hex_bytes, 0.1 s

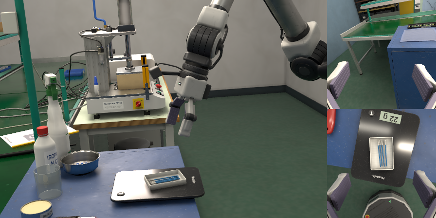R 13 305 961, -34 93 -10, -27 0 96, 96. L 452 272 516, -92 9 -39, -37 22 90, 96. Camera 454, -2 25 97, 100 6 0

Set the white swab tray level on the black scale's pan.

done
